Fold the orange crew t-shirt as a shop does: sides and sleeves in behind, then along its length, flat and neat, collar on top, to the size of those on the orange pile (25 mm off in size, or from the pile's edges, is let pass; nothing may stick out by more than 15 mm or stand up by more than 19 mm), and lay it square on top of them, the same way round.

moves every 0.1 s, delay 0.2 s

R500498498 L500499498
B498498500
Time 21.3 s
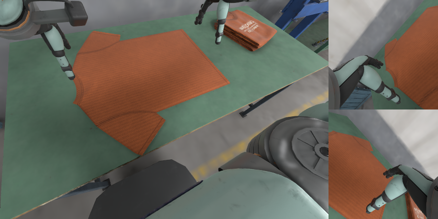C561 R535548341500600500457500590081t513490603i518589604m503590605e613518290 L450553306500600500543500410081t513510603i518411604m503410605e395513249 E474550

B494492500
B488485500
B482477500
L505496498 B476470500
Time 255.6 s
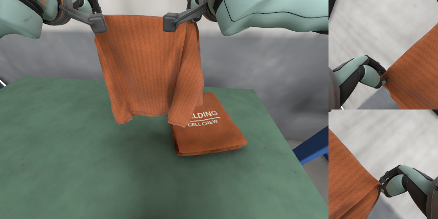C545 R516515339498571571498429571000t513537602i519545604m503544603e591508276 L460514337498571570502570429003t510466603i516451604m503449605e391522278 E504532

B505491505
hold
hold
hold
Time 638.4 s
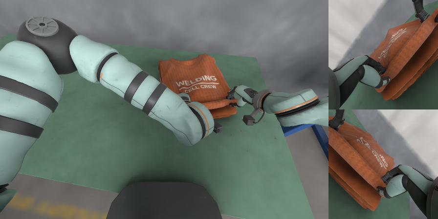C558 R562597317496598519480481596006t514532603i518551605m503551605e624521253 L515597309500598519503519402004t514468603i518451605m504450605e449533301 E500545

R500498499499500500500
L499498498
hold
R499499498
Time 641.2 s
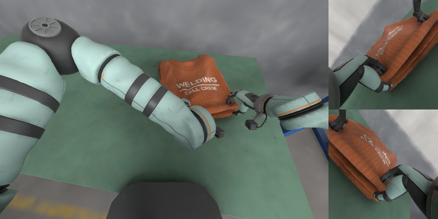C558 R563599312498599513480487597035t512517605i518565605m504565605e625521251 L515599304499599513503513401034t512482604i518436605m504436605e451533301 E500545

R499498498498500500500i500504500 Lt500505500
Rt500495500i500504500m499505500 Lt500505500i500495500m500495500
R499499499499500499500 L499499499499500499500
Rm500502500 Li500498500m500498500
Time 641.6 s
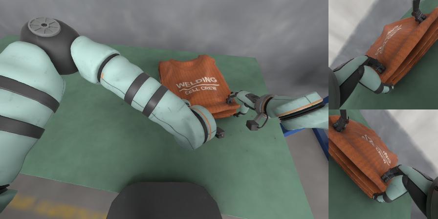C558 R563599312497599511480489597046t512513605i518571605m503571605e625521251 L515599304499599511503511401046t512487604i518429605m504429605e451533302 E500545

Ri500500501 Li500500499m499500500
Ri500499501m500499501 Li500501500m500501500
Ri500498501m500498501 L500498499i500502500m500502500
R499496499i500497500 L500496499m500502500
R499493499m500498500 L499494499i500502500m500503500
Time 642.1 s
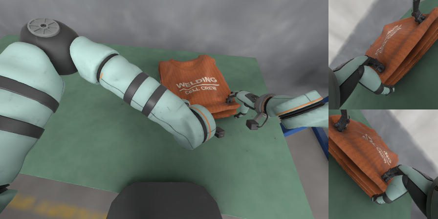C558 R563599312498599510480490597050t512510605i518572606m503572605e625521251 L515599304500599510503510401050t512490604i518428605m503428605e450533302 E500545

R500489499i500498500m500498500 L498490498i500502500
R500486499 L498487498
R499484499i500499500m500498500 L499484499
R499482499 L499483499
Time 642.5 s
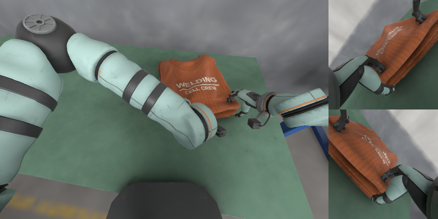C558 R564595311498599510480490597047t512510605i518569606m503570606e625520248 L515595303500599510502510401047t512490604i518430605m503431605e450530301 E500545

R500482499 L498483499i500501500e496493499
R500483500 L498483499e496494499
R500483502499500500500 L497484501499500500500
R500483505498500500500 L495484504498500500500
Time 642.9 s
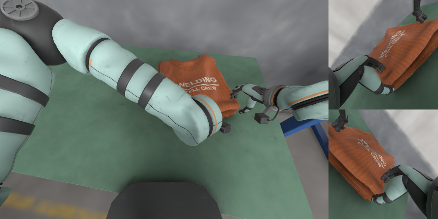C558 R564588312498599510480490597046t512510605i518569606m503569606e626519244 L515588303500599510503510401046t512490604i518431605m503431605e448525300 E500545

R501483509498500499500 L492483508498500500500
R502482512498500499500 L490482511498500500500
R503481515498501499500 L489481513498500500500
R503481517498500499500 L488481515498500500500
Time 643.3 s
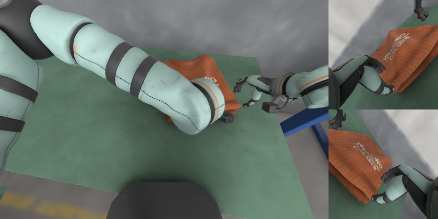C558 R564582315499600508480492598046t512510605i518569606m503568606e625517245 L512582306500600508503508400046t512490604i518431605m503431605e442523300 E500545

R503481518498500500500 L488482515498500500500
R503483517498500500500 L488484514498500500500
R503485515498500499500 L488486513498500500500e483505500
R502487514498500499500 L490487512498500500500
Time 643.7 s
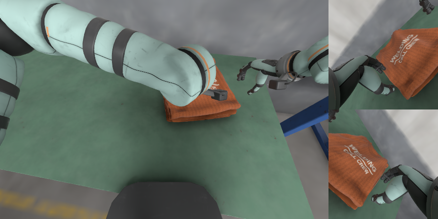C558 R566574323499600504480496598046t512510605i518569606m503568606e623514248 L508574313500600504502504400046t512490604i518431605m503431605e434521299 E500545

R501490510 L493491509498500500500
R501493506499500499500 L495494505498500500500
L497496501
hold
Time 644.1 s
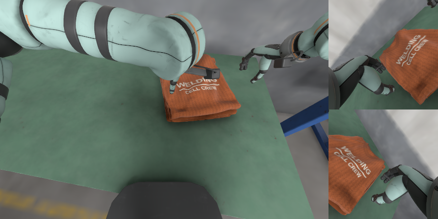C558 R568570328500600501480499598046t512510605i518569606m503568606e622512250 L504570317500600500502500400046t512490604i518431605m503431605e430522299 E500545

hold
hold
R498499501 L499499501
R498499503 L499500503
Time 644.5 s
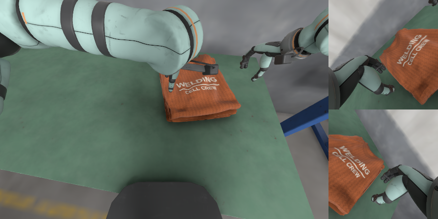C558 R568570328500600500480500598046t512510605i518569606m503568606e621512251 L504570318500600500502500400046t512490604i518431605m503431605e430522299 E500545

R497500506 L499501506
R496501509 L498501509501500500500
R495502512501500501500 L498502513
R494502515 L498502516
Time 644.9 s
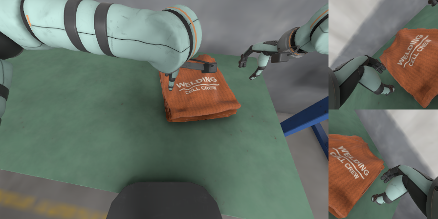C558 R567570332500600500480500598046t512510605i518569606m503568606e620511254 L504571321500600500502500400046t512490604i518431605m503431605e429524299 E500545

R494503518 L499503518
R493504520 L499504521501501499500
R492504522501500500500e484496523 L498505523
R492504524 L498505524501500500500
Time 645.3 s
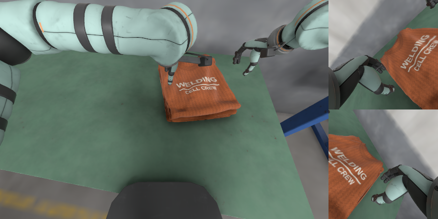C558 R565573340499600501480499598046t512510605i518569606m503568606e616510261 L504572329500600501502501400046t512490604i518431605m503431605e429528300 E500545

R492504525 L498505525
R492505526501500500500 L498505526
R491505527 L498505527502501500500e504519503
R491505527 L498506528
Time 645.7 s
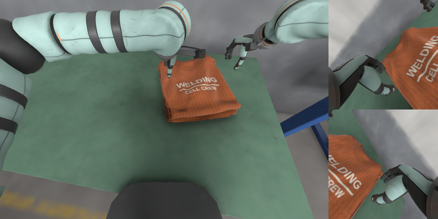C558 R561576353499600501480499598046t512510605i518569606m503568606e609510270 L503576343500600501502501400046t512490604i518431605m503431605e430534301 E500545

R491505528502500500500 L498506528
R491505528 L498506528
R492505527 L498505527
R492505526 L499505526502500499500
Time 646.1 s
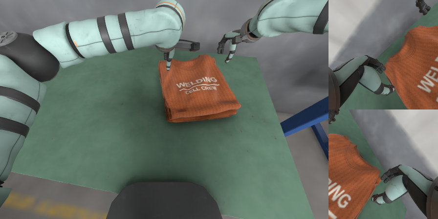C558 R558579364499600502480498598046t512510605i518569606m503568606e601513280 L503579354499600502501502400046t512490604i518431605m503431605e433540302 E500545

R492505525 L499505526
R492504524e479513519 L498504525
R493504522502501500500 L498503523501501500500
R493504521 L499503521
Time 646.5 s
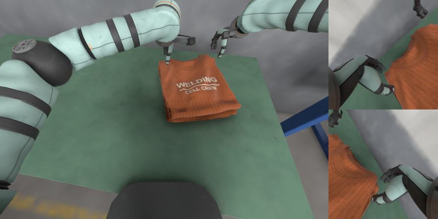C558 R554581377499600502480497598046t512510605i518569606m503568606e593518288 L502581367500600503501503400046t512490604i518431605m503431605e438543302 E500545

R494502518501500500500 L499502518502500499500
R495502515 L499502516
R495502513 L499502513
R496502510502500500500 L498501510501501500500
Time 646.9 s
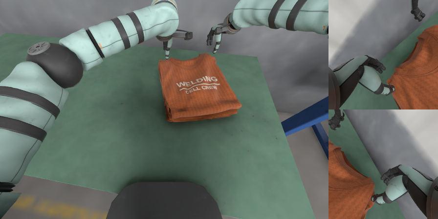C558 R552583384499600503480497598046t512510605i518569606m503568606e586524293 L502583375500600504500504400046t512490604i518431605m503431605e444544302 E500545

R497500506 L498500506
R498499503 L499499503501500500500
hold
L499499499501500500500
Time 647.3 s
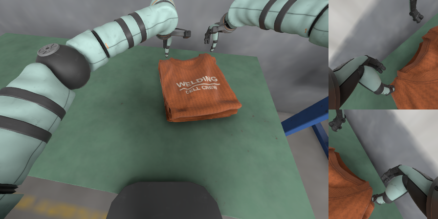C558 R551584388499600504480495598046t512510605i518569606m503568606e583527295 L502584379500600504499504400046t512490604i518431605m503431605e447545302 E500545

R499498498
hold
hold
hold
hold
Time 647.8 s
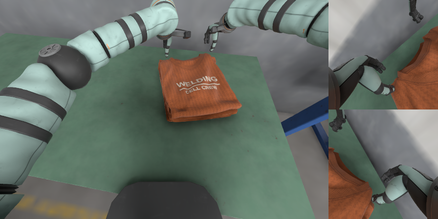C558 R551584388499600505480495598046t512510605i518569606m503568606e583527295 L502584379500600505499505400046t512490604i518431605m503431605e447545302 E500545

R499497497
hold
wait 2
R501500498501500501500
R503501499503500501500
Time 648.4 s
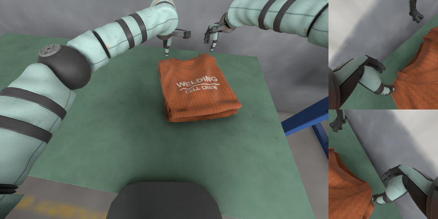C558 R551584388499600505480495598046t512510605i518569606m503568606e583527295 L502584379500600505499505400046t512490604i518431605m503431605e447545302 E500545

R505502499504500500500
R507504500503500500500
R508505500503500501500
R509506501504500501500 L499498498
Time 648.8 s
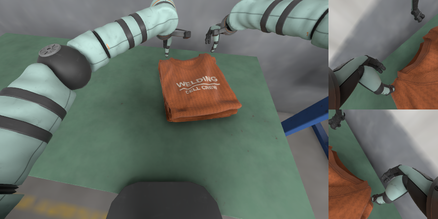C558 R554586389498600509480491598046t512510605i518569606m503568606e586527294 L502584379500600505499505400046t512490604i518431605m503431605e447545302 E500545

R509507501504500500500
R507507501503500500500
R505507501503500501500
R503506500503500501500
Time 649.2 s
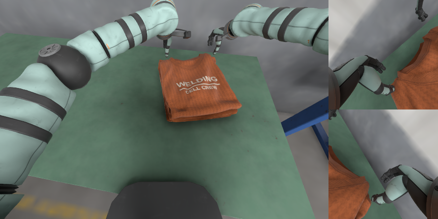C558 R558589390497599514480486597046t512510605i518569606m503568606e588530294 L502584379500600505499505400046t512490604i518431605m503431605e447545302 E500545

R501505500
R500505500
R499505500
R498505501501500500500
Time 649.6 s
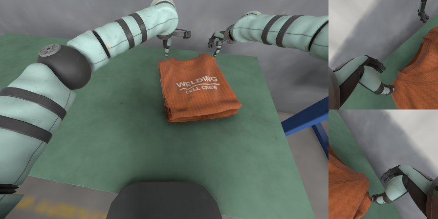C558 R559593392496599517480483597046t512510605i518569606m503568606e589532294 L502584379500600505499505400046t512490604i518431605m503431605e447545302 E500545

R498505500
R498505500e491506504
R498504500e491506504
R498503499e494508503
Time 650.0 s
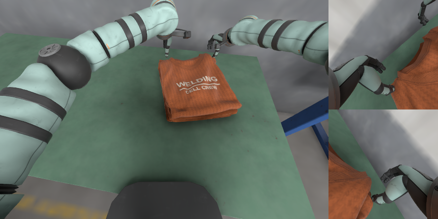C558 R559596393496598517480482596046t512510605i518569606m503568606e587535295 L502584379500600505499505400046t512490604i518431605m503431605e447545302 E500545

R498503498
R498500499
hold
hold
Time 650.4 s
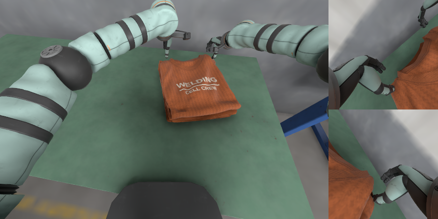C558 R558598394496598517480482596047t512510605i518569606m503568606e586536296 L502585379500600505499505400046t512490604i518431605m503431605e447545302 E500545

Rt501501500
R499499498
R499500498
hold
R499500498
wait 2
R498501500
R498500501
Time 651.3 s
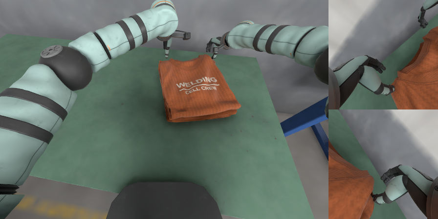C558 R559598394496598517480482596046t513510605i518569606m503568606e586537296 L502585380500600505499505400046t512490604i518431605m503431605e447546302 E500545

R498500502
R498500503t501502500
R498499503
R498499503t501503500
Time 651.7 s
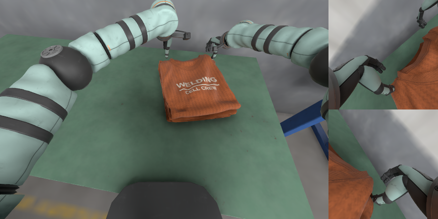C558 R558599395496599517480483596048t512508605i518569606m503568606e584539297 L502585380500600505499505400046t512490604i518431605m503431605e447546302 E500545

R498499502t501503499
R498499502t501504499
R498499502
R498498502t500502500
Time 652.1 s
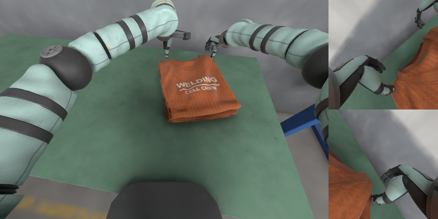C558 R558599397496598517480483596045t513511604i518569606m503568606e582541298 L502585379500600505499505400046t512490604i518431605m503431605e447545302 E500545

R498498501t500500501
R498499501t499498501
R499500501
R498500501
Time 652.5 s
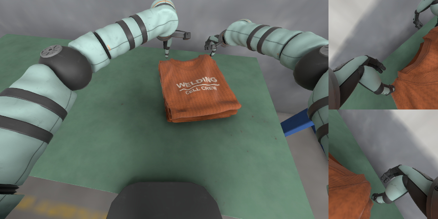C558 R557599399496598517480482596044t513512604i518569606m503568606e580543298 L502585379500600505499505400046t512490604i518431605m503431605e447545302 E500545

hold
R499498498
hold
hold
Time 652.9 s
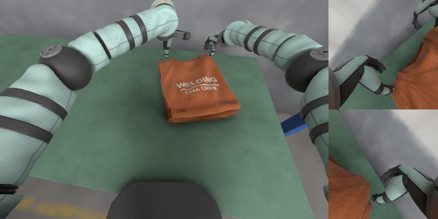C558 R557600400496598517480482596046t513510605i518569606m503568606e578545299 L502585379500600505499505400046t512490604i518431605m503431605e447545302 E500545

R498494497 L500499498503503499500t500499500i500501500m500502500
R498489496i500499500 L501500498505506499500t501496500i500503500m500501500
R497485495500500499500 L501500498506508499500t500498500i500502500m500502500
R497482495t500501500m500499500 L502501499507508499500t500497500i500502500m500501500
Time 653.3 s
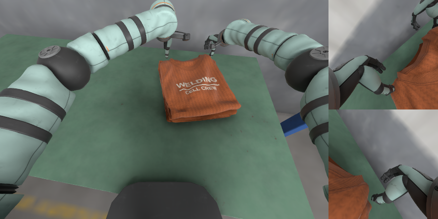C558 R557598400496598517480482596046t513510605i518569605m503568606e578543299 L503585379501600509495509401045t512489604i518432605m503432605e444546302 E500545

R498483495 L504502499507507498500t500492499i500505500m500503500
R497486494 L505502500506507498500t500498500i500503500m500504500
R495490493499500499500t500505499i500497499m500498499 L505503500506508499500t500496500i500503500m500502500
R493493493497500499500t500502500i500498500 L505503500507508499500t500501500m500501500
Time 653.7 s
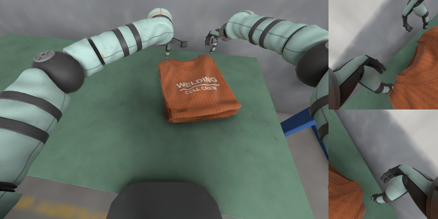C558 R556592399497598517480483596045t513511605i518568606m503568606e580539298 L505586380505598518484519403035t513483604i518436605m503434605e440549302 E500545

R491495491497499499500t500505500i500497500m500497500 L504504500507508498500t500499500i500501500
R489495489497499500500t500499500i500500501m500500501 L503504499506508498500t501494499i500504500m500502500
R489495489497499500500t500499500m500499500 L502503499506507499500t500501500i500499500m500500501
R490496490497499499500t499500500i500499500 L501504498506507499500t500496500i500502500m500501500
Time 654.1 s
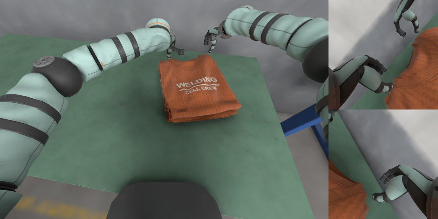C558 R553590396498599513479487597038t513515605i517565605m503565605e581535298 L507588381509596527473529408033t513483604i517438605m503436605e437552302 E500545

R492497492498499499500 L500504498504505499500t500502501i500500501m500502500
R493497494498498499500t500501500 L500504498501503499500t500499500i500502500m500501500
R496499496497499499500 L500504498500502500500t500493499i500505499m500503499
R498502497497500500500 L499505498500502500500t500501500i500501500m500502500e502500500
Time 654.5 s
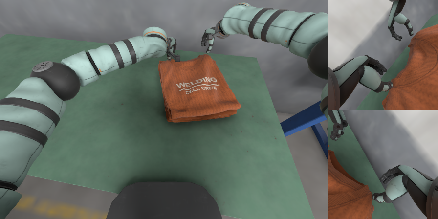C558 R550589393499600509477491597038t512514604i517565605m503565605e580534298 L508591381513594532466534412031t513481604i517439606m503437605e435555301 E500545

R499505498497500500500 L499506498500502500500t500502500
R500507498497500499500 L499505498500502500500t500503501m500501501
R500509498497500499500 L500505498
R499509499497500499500 L499505498500502500500t500501500i500501500
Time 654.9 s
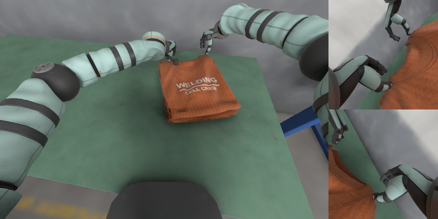C558 R549592393499600504477496597038t513514604i517564605m503565605e577537299 L508594381513594531464534413029t513481604i518440606m503439605e434556301 E500545

R500509499497500499500 L499504497t500499500m500501500
R499508498497500499500 L499503498500502500500
R499505497497500499500 L499502498m500501500
R500503497497500499500 L499501498500502500500
